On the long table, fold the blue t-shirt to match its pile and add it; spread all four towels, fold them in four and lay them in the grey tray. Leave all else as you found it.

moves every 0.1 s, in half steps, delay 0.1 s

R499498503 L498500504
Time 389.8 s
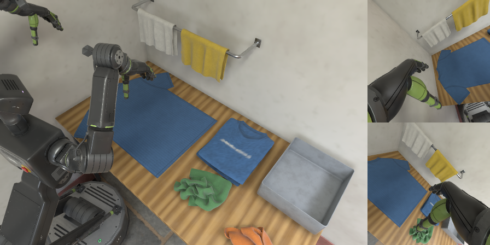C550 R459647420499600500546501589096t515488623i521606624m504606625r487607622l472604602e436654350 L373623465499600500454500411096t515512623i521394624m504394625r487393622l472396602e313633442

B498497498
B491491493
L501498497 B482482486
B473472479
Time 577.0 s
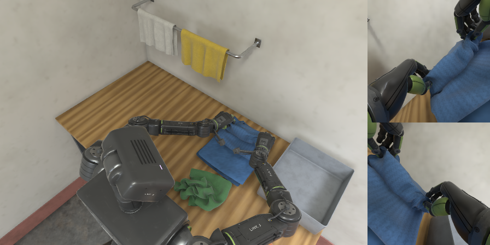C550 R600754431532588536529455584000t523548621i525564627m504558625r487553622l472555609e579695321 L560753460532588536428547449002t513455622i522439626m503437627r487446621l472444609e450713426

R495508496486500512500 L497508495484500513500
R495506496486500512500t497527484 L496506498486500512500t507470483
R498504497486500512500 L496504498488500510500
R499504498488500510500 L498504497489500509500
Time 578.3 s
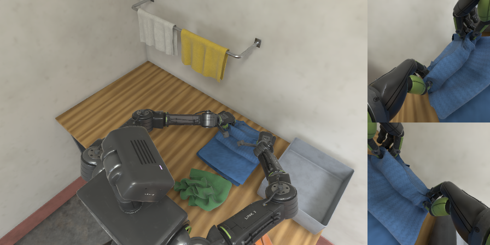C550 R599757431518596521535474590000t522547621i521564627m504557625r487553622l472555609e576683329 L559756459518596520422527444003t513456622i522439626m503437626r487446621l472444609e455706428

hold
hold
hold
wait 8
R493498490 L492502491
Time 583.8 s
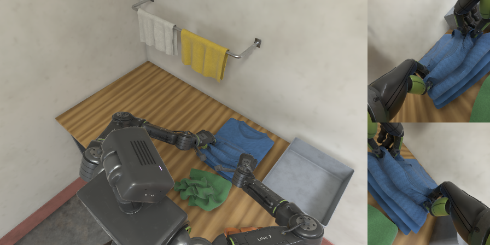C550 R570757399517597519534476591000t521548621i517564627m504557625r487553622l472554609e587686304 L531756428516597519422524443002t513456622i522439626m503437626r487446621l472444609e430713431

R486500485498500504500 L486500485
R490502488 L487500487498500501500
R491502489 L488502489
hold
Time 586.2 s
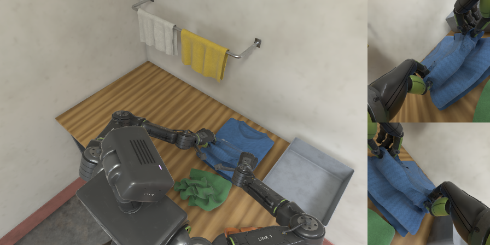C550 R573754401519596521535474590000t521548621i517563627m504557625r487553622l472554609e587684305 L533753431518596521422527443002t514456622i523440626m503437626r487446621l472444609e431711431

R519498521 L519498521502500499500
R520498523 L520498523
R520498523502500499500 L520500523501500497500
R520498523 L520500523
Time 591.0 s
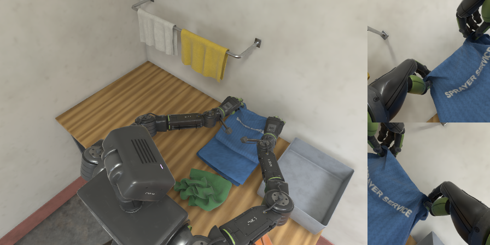C550 R611738445547570554518433572000t521549621i517564627m504557625r487552622l472554609e574699329 L571737474548570553439570463002t514455622i524440626m505437627r487447621l472444609e458712423

R492534491500500500500 L491534494
R490526488498500501500 L490526488498500501500
R485518481497500502500 L484518479498500504500
R481512474496500505500 L476514475496500505500
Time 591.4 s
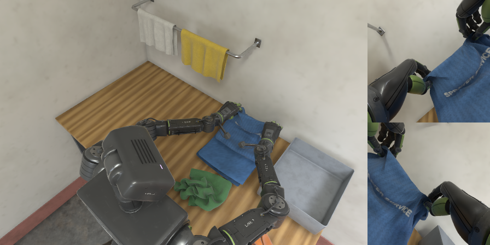C550 R609745443547571553519433572000t521549621i517564627m504557625r487552622l472554609e574703327 L570744472547571553439569462002t514455622i524440626m505437627r487447621l472444609e457716422

R477510472496500505500 L475512473495500503500
R477508477495500503500 L479510475493500504500
R483508485493500504500 L485508484493500507500e492490510
R491506489491500508500 L490506488493500507500e499484510
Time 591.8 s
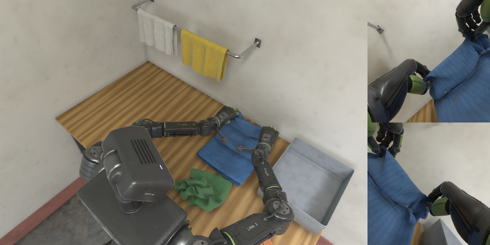C550 R605747438544574551521436574000t521549621i517564627m504557625r487552622l472554609e577702323 L565747467545574550436566459002t514455622i524440626m505437627r487447621l472444609e452717424

R492506491489500509500 L492504491491500508500
R492504491488500508500 L493502493489500509500
R493504493488500508500 L494502494489500509500
R495502496491500508500 L494504494491500508500
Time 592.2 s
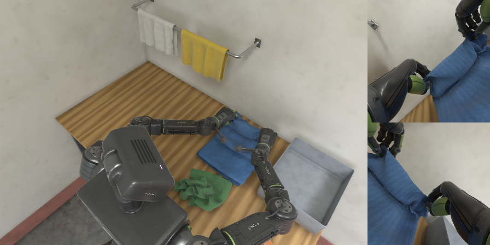C550 R603750436539581544525445580000t521549621i517564627m504557625r487552622l472554609e578697323 L564749465539581544432557454002t514455622i524440626m505437627r487447621l472444609e452713426

R496500498494500506500 L495500496494500506500
hold
hold
L499498498
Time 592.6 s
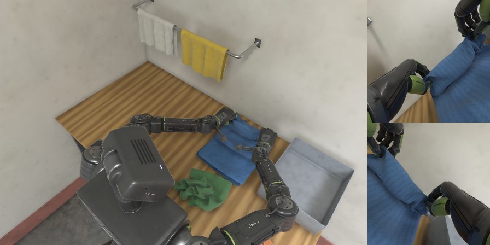C550 R603750436537583542527448581000t521549621i517564627m504557625r487552622l472554609e578695324 L563749465537583542431554453002t514455622i524440626m505437627r487447621l472444609e452712426

hold
hold
R499496498
hold
R499496498
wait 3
Rt498523487i503475491r500501500 Lt505473486i496521492m500514494
R500498500t496510495i503482494m500495498r500502500l500502500 L500498500t503486494i497514495m500511496r500498500l500499500
Rt494493502i502491498m500500499r500505500l500505500 Lt502503501i498505499m500506498r500495500l500496500
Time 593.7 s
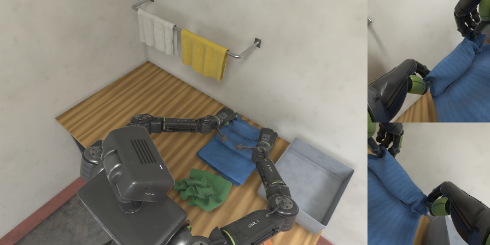C550 R603750436537583542527447581000t524548621i522564627m504557625r487553622l472555609e578695324 L563749465537583542431554453002t513456622i521440626m504437627r487447621l472444609e452712426

Rt491487503i499495498m500501500r500506500l500506500 L500496500t502509502i500502499m500505499r500495500l500495500
Rt491487503i500494498m500502500 Lt502509502i500503499m500505498
R499496498t493491502 Lt501506501
Rt496492500i500501499m500503500r500503500l500503500 Lt501506500i500499500m500500499r500497500l500497500
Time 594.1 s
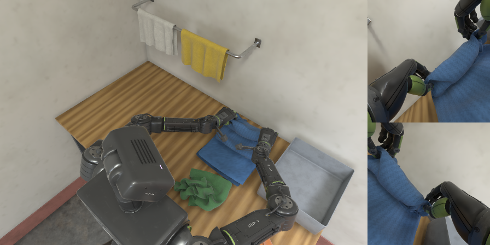C550 R603750436537583542527448581008t515535624i521558625m504558625r487559622l472560609e578695324 L564749465537583542431554453009t515465625i521441626m504442626r487442621l472440609e452712426

R500496500t500498500i500502500 L500496500m500498500
Rt502501499
Ri500502501 Lt499499500i500499500
Rt501499500i500504501m500503501r500503500l500503500 Lt499500500i500497500m500497500r500497500l500497500
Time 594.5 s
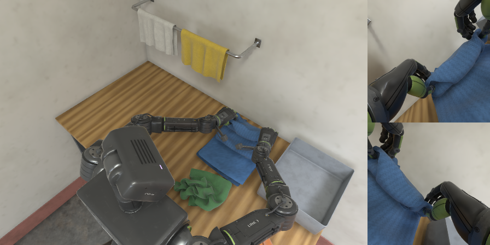C550 R603750436537583542527448581013t515532624i521560625m504561625r487561622l472563609e577695325 L564749466537583542431554453015t516470625i521440626m504440625r487439621l472437609e453712426

R499496498i500503500m500502500
Rm500502500
hold
Rt500497500i500503500m500503500r500503500l501503500 L497496499t500503500i500497500m500497500r500497500l500497500
R497496499m500503500 L498496501
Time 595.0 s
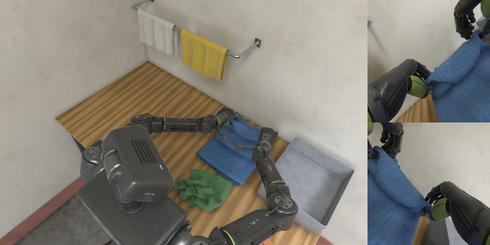C550 R604749436537583542527448581018t515530625i521563625m504564625r487564622l472566609e577695325 L564749466537583542431554453018t515470625i521437626m504437625r487436621l472434609e453712426

Lm500497500
R499496498l500501500 L499496498
Rt500496500i500504500m500504500r500503500l500504500 Lt500503500i500496500m500496500r500496500l500496500
R499496498 L499494498
R499494498t500493500i500507500m500506500r500506500l500506500e498492504 L499494498t500506500i500493500m500494500r500493500l500494500
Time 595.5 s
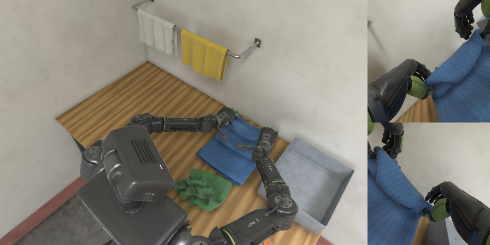C550 R604749437537583542527448581026t515527625i521567625m504568625r487568622l473570609e577695325 L564749466537583542431554453026t515474625i521433626m504432625r487432621l472430609e453711426

R499492498 L499494498t500505500
R497492499t501493500i500507500m500507500r500507500l500507500 L499492498t500508500i500493500m500493500r500493500l500493500
R499492498 L497490499
R498480497497498507500 L496480498494500502500
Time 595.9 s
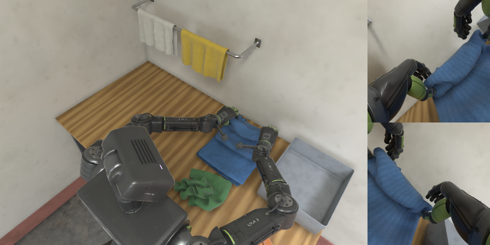C550 R604748437537583542527448581040t515519625i521575625m504574625r487575622l473577609e577693325 L564748466537583542431555453040t515481625i521425626m504426625r487424621l472423609e453711426

R496462493490498521500 L495462496481502508500
R493450490485498529500t500499500 L493448493473502513500
R488450486485498529500 L490446492473502513500
R487458484486500526500r500501500 L488456489474502512500e503448512
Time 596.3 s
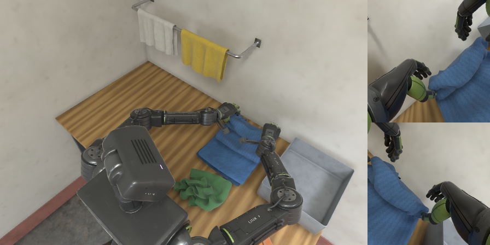C550 R603741436523590536533458585045t515517625i521577625m504577625r487577622l473579609e578677326 L563740465531590529427543447045t515483625i521423626m504423625r487423621l472421609e453701430

R485472481484502520500 L485472484480502513500e504456509
R481488479483504514500t500499500i500501500m500501500l500501500e486456512 L482488480484500515500i500499500m500499500l500499500
R476500475480506510500e496484501 L481498479487498516500
R474504471482506509500e503500498 L480502477488498515500t500501500r500499500
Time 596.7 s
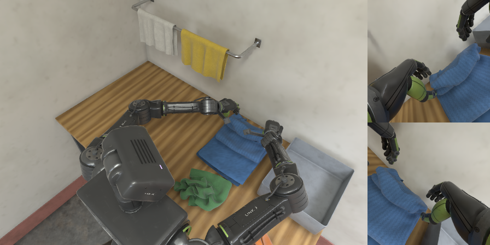C550 R599737431511597523540475588046t515516625i521577625m504577625r487578622l473580609e576666327 L559736461520597515423525441046t515483625i521423626m504423625r487423621l472420609e453693432

R473504470484506508500e506504491 L478502474490498514500
R473506470484506508500e506508491 L475504476490498514500
R473508470486504507500 L475506476490500514500
R473510470487504506500r500501500 L475510476490500511500
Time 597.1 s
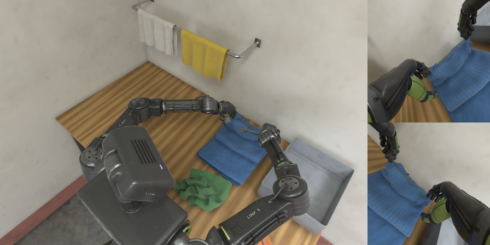C550 R594738425506599513545486588047t515516625i521578625m504578625r487578622l473580609e578666325 L554737456511599509422514439046t515484625i521422626m504422625r487422621l472420609e452692432

R474510471489504505500 L476512475492498510500
R474514471489504505500 L476512475492498510500
R474516471489504505500 L476514475492500510500
R476516475489502505500 L479514478494500509500
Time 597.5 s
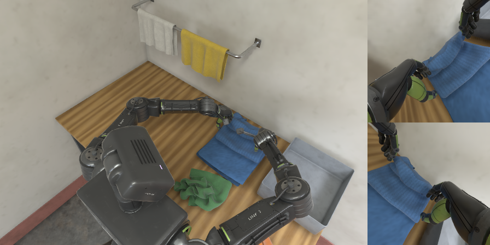C550 R588741419502600504548495588047t515516625i521578625m504578625r487578622l473580609e578665323 L549740451504600502422505438046t515484625i521422626m504422625r487422621l472420609e450693433

R486510485 L486508485
R494502494
L499498498498500501500
hold
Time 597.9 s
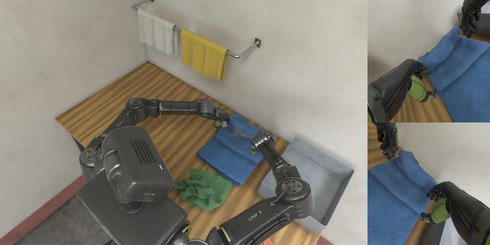C550 R585743416500600500548500588047t515516625i521578625m504578625r487578622l473580609e578665323 L547742449501600500422501438046t515484625i521422626m504422625r487422621l472420609e450693433

hold
R502504499502502499500 L502504499503500498500
R503514501503502498500 L503514501505500497500
R503520501506500498500 L503520501504500495500
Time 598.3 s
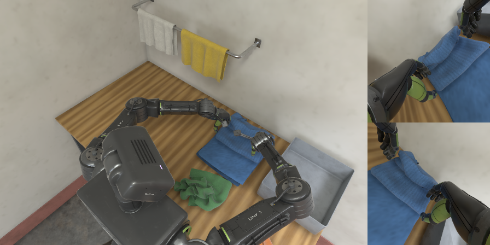C550 R586745417501600501549498587047t515516625i521578625m504578625r487578622l473580609e578666324 L547744449501600502422502438046t515484625i521422626m504422625r487422621l472420609e450694433

R504522502508500497500 L504522502504500495500
R504526502508500495500e500520507 L504528502506498494500
R504530502508500495500e498518508 L504530502506498491500
R503532501509500496500 L503532501506500491500
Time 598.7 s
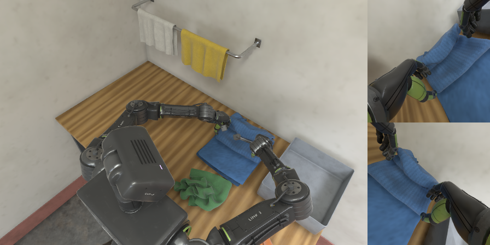C550 R588751418504600507548492587047t515516625i521578625m504578625r487578622l473580609e579670324 L549750450506600505422508437046t515484625i521422626m504422625r487422621l472420609e449698432

R503532501509502496500 L501532502507500493500
R500534500507502496500 L500534500506500494500
R500530500505500497500 L500532500
R500526500 L499528498502500499500e504510495
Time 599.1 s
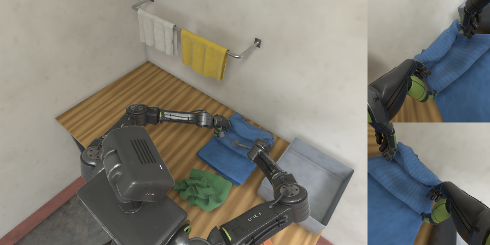C550 R588758418507599511549487586047t515516625i521578625m504578625r487578622l473580609e579677324 L549756450510599508423513438046t515484625i521422626m504422625r487422621l472420609e448703431

R499524498 L499524498
R497522499 L499520498
R499516498 L497518499
R499510498
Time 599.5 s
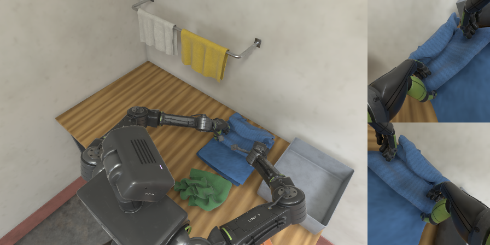C550 R588764418507599512548486586047t515516625i521578625m504578625r487578622l473580609e579681325 L550762450511599509423514438046t515484625i521422626m504422625r487422621l472420609e449705430

L499502498m500499500
hold
Rm500501500
Li500499500
hold
R499502498 L499500498
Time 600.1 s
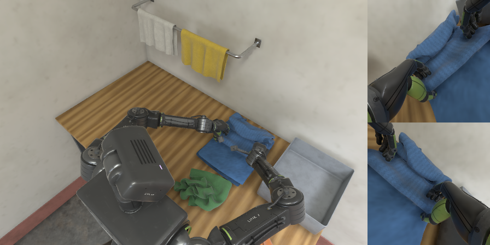C550 R588764418507599512549486586047t515516625i521578625m504578625r487578622l473580609e579681325 L550763450511599509423514438047t515484625i521422626m504422625r487422621l472420609e449705430

L499502498
R499502498
R499504498i500501500
Rt500499500 L499502498
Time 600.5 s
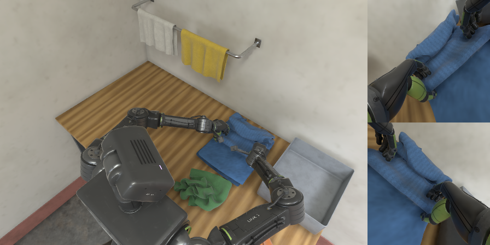C550 R588765418507599512548486586047t515516625i521578625m504578625r487578622l473580609e579682325 L550763450511599509423514438047t515484625i521422626m504421625r487422621l472420609e449705430

Li499500499
Lm500501500
L498500501
R499502498t499500500r500497500l500497500 L498502501t500499500r500503500l500503500
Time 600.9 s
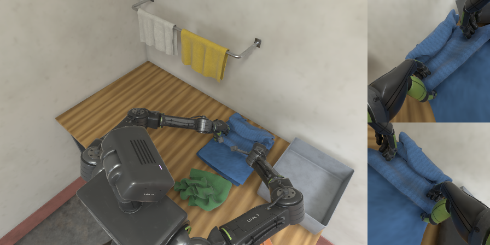C550 R588765418507599512548486586048t515516624i521578625m504578625r487578622l473580609e579682325 L550764451511599509423514438047t515484625i520422625m504422625r487422621l472420609e449705430

Rt500505499i500497500m500499500r500495500l500495500 L499502498t501494499i500502500m500501500r500505500l500505500
R498504497t500512499i500494500m500497500 Lt500498500i501502501m500502500r500501500l500501500
Rt501518497i499491499m500495499r500497500 Lt501494499r500503500l500503500
Ri499492499r500497500l500498500 L496502498t501491499i500505500m500503500r500503500
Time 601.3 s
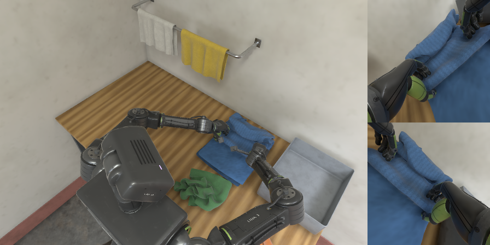C550 R588765419507599513548486586031t516529623i521573625m504576625r487574622l473575609e579682325 L550764451511599509423514438041t515479624i521423625m504423625r487425621l472424609e449706430

Rt500492501i500502500m500499500r500502500l500503500 Lm500503500l500504500
Rt499485502m500501501r500503500 Lt500495500m500503500r500503500
R498504497t499483502i501506500r501504500 L499504498t499500500m500504500r500503500l500503500
Rt499491501i500504501 Lr500503500l501503500
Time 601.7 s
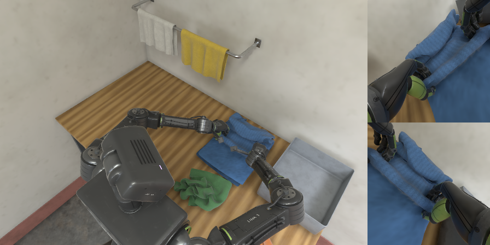C550 R588765419507599513548485586041t515520624i521575625m504576625r487576622l473578609e579682325 L550764451511599509423514438033t516473624i521426625m504425625r487429621l472427609e449706430

Ri500503501m500500501r500501500 Lt499502500r500503500
Rt500499500r500496500l500497500
Rt501507500i500497500m500499500r500495500l500495500 L496504498t500502500r501500500l500499500
R498504497t501516498i500493499m500497499r500495500 Lt500503500m500501500r500497500l500497500
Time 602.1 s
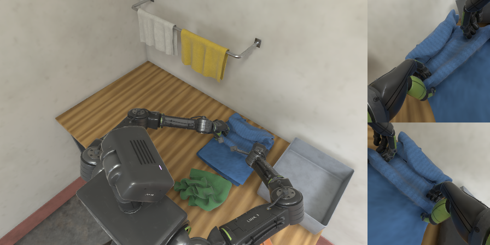C550 R588765418507599512548486586042t515519624i521577626m504576625r488573622l473575609e579682325 L550764450511599509423515438034t515476624i521427625m504426625r487431622l473429609e449706430

Rt502523496i500489498m500495499 Lt500504500i501500500m500501500r500495500l500495500
Rt501516496m500494499r500497500l500497500 L496504498t500502500i500499500m499500500r500499500l500499500
Rt500508498i500493499m500494499r500496500l500496500 Lt500494500i500502500m500502500r500502500l500503500
R498504494t499499501i500497500m500495500r500495500l500495500 L495506496t501485497i500507499m500504499
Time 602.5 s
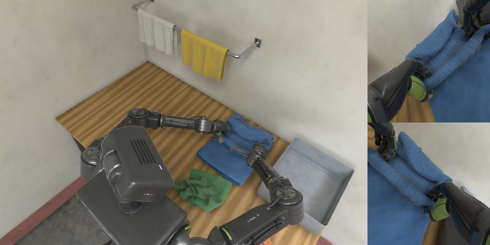C550 R588765419507599513548485586019t516537621i521569624m504572625r488570622l472571609e579682325 L550764450511599509423515438037t515478624i521426625m504426625r487429621l473427609e449706430

Rt499495502i500499500r500495500 Lt502478494i500511498m500506498
R497506495t500497501i500498500m500497500l500497500 L495504496t502477493i500514497m500508498r500502500l500502500
Ri500497500m500496500r500496499l500498500 Lm500508499r500503500
R497506492t500502500 L495506496t501487496i500512497m500508499r500503500l500503500
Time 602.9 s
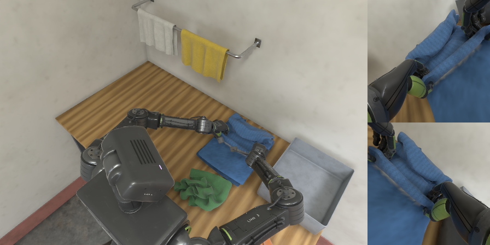C550 R588765419507599513548485586021t516533623i521568625m504570625r488566622l472567609e579682325 L550764450511599509423515438009t517456619i521434624m504431624r487432621l473430609e449706430

Rt500509498i500494499m500495499l500499500 Lm500508499r500504500l500503500
Rt501517494i499489497m500492498l500499500 L492506495t501488495i499513497m500509498r500504500l500504500
R496506493t502523490i499485495m501490497r500498500l500498500 Lt501488495i499513497l500503500
R495506492t502521490i499484495m501490497r500497500l500498500 Lt502484493i499515496m501510498r500503500l500503500
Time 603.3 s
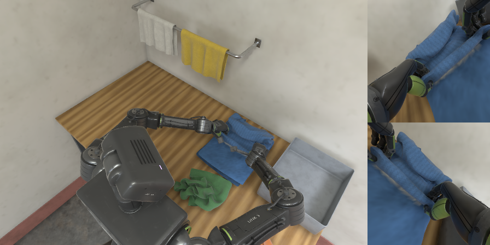C550 R588765418507599513548485586007t517543620i520564624m504565624r488565622l472565609e579682324 L549764450512599509423515438007t517456620i520435624m503433624r487436622l473434609e449706430

Rt502521490i500483495m501491498r500497500l500498500 Lt502481491i500517495m501511497r500503500
L492508495t502481490i500518494l500502500
R497508492t503521489i500483494m500490497r500497500l500498500 Lt502480489i499519494m501512496r500503500l500502500
R495508492t503522489i499482494m500489497r500496500l500497500 L492506495t502479489i499519494l500502500
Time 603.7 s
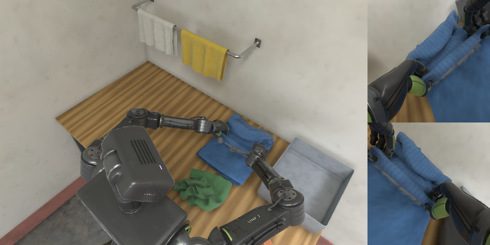C550 R588765418508599513548485586005t517544620i521564625m504564624r488563622l472563609e579682324 L549764450512599510423515438005t517455620i521436625m504434625r487438622l473437609e448706430

Ri499481494r500496500 L492506495l500502500
Rt502522488r500496499l500498500 L492508495t503478488i500519493m500512496r500502500l500502500
R496508491t502523487i499480493m500489496r500496499l500498500 L492508495r500502500
Rt502524487m500489496r500496499 Li499520493
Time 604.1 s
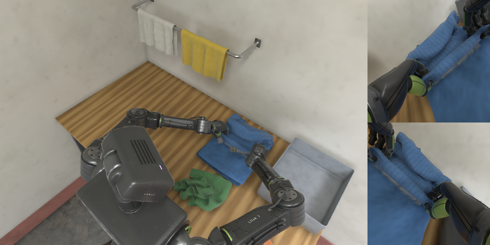C550 R588765418508599513548485586004t517544621i522563625m504563625r487561622l472561609e580682324 L549764450512599510423515438005t517455620i522436625m504435625r487439622l472439609e448706430

Lr500502499
R496508493m501489496 Lt502477488
Rr500497499l500499500 L493506497l500501500
Ri499480493 Lm501512496r501502500
Rm500489496
R496506493 Lt502476487i499521492
Rt502525486i498479492r500497500
Rm501489496 Lr500502499l500501500
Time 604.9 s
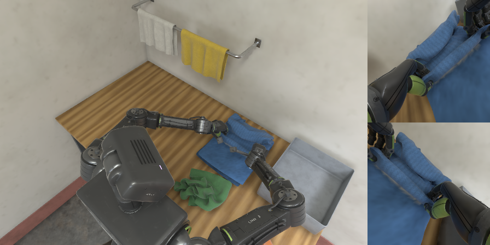C550 R588765418507599513548485586004t517544621i520563625m504562625r487559623l472558609e580682323 L549763450512599509423515438005t517456621i522436625m504436625r488441622l472441609e448706430

Rl500499500 Lm500513496
Rr501497499 Lt502476487
Rm500489496 Lr500502500
Lr500502500
hold
hold
Rt503526486m501489496r500497499
Lr500502499
hold
hold
Rm500488495
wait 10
L495506496
R497500492500502500500 L494500494500500500500
R496492491 L493492493502500499500
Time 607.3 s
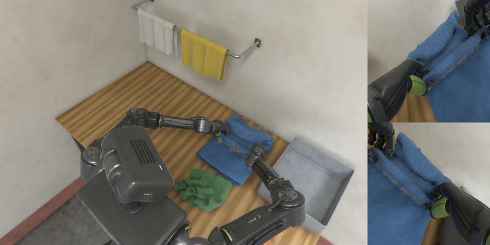C550 R587764417508599513548485586003t517544621i520563625m503561625r487558622l472558609e580682323 L549763449512599510423515438004t517456621i522437625m504436626r487442622l472441609e447706430

R495486489503500501500 L490484492502500499500m500513495
R495480492504500499500 L493480493502498496500t502475486
R493480490505500497500i500478492 L493478493504498495500i498521492
R493482490505500497500 L492482491502500496500l500501500
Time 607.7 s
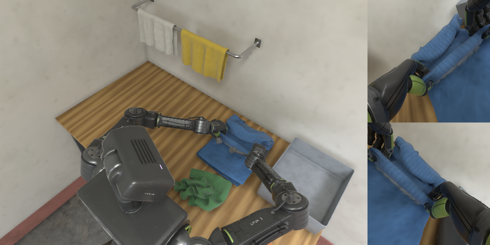C550 R586761416509598516548481586003t517544621i521563626m503561625r487557622l472558609e581681320 L547759448515598512424519438004t517456621i522437625m504437626r487443622l472441609e445706431

R491486489505500497500t503526486r500498500l501499500 L491484489502500496500r500501500
R488488486 L490486488504500495500
R485488481503500498500r500497499 L485486484504500495500
R482486480506500498500l500499500 L482488480502500496500
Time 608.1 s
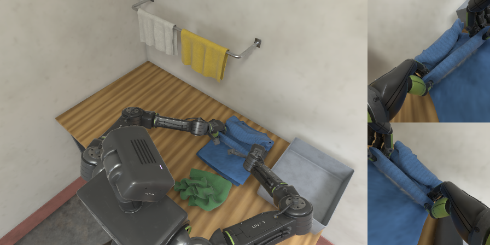C550 R584759413510598519548478585003t517544621i522562626m503561625r487557622l473557609e583681316 L545757446518597514424522439004t517456621i522437625m504437626r487443622l472442609e441706431

R479488475506500498500m501488495e506502484 L479490475502500496500
R475488473505500497500t502527485e506500484 L475492473505500497500
R474490471505500497500i498478491e507506478 L475492473504500495500
R472496468505500497500e508510476 L474496471504500495500
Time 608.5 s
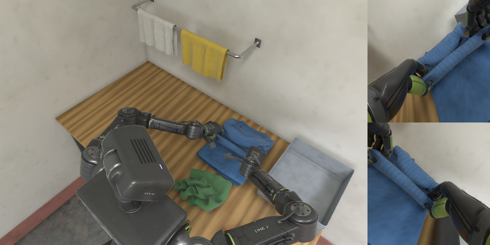C550 R580757408512597523547474584003t517544621i522562626m503560625r487556622l473556609e585682311 L541756441521596516425526439004t517456621i522437625m504437626r487443622l472442609e436708432

R476492470507500496500e506510480 L477492472504500495500
R477496472505500497500e506510480 L475498473503500498500
R479498475504500499500e503510486 L478498474503500498500
R480502477e502508489 L480500477
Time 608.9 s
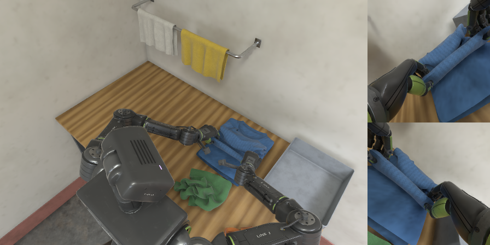C550 R574756402515595527547469583003t517544621i522562626m503561625r487556622l473556609e586684306 L535755434524595519426531440004t517455621i522436625m504437626r487443622l472442609e432709432

R480502477502500499500e502504492 L481502479501500497500
R481502479e502506492 L481502479
R482500480502500499500e502506492 L482502480502500499500
R485502481 L484504482
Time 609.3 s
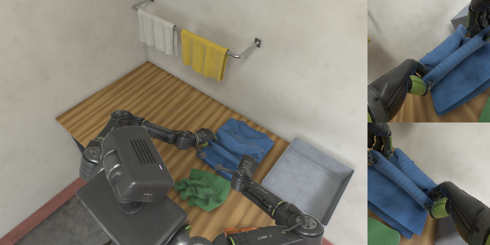C550 R571757398515595528547468583003t517544621i522562626m503561625r487556622l473556609e587685304 L532756431525595520427532440004t517455621i522436625m504437626r487443622l472442609e429711431

R486504483502500499500 L486504485502500499500
R486504485 L488504486
R487504487 L488504486
R490502488502500499500 L488504486502500499500
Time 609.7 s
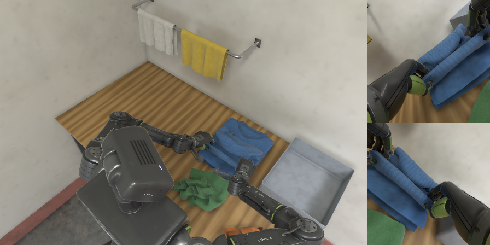C550 R568758395516595528547467582003t517544621i522562626m503561625r487556622l473556609e587687303 L530757428525595521427533440004t517455621i522436625m504437626r487443622l472442609e427712431

R492502491 L492502491
R497500495
hold
hold
hold
